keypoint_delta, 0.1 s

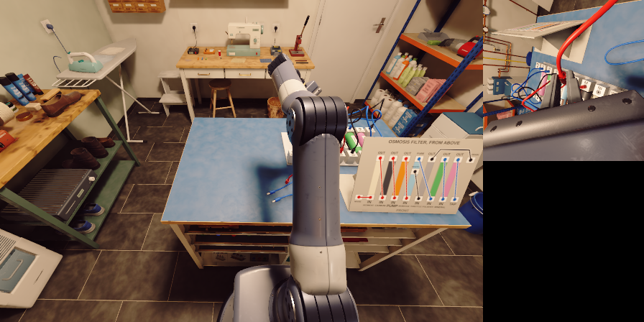R 282 394 574, 69 67 -29, -71 52 -47, 13. Base. Camera 692, 0 74 68, 100 0 0

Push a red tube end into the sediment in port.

R508494500493504496512488502 B500500500
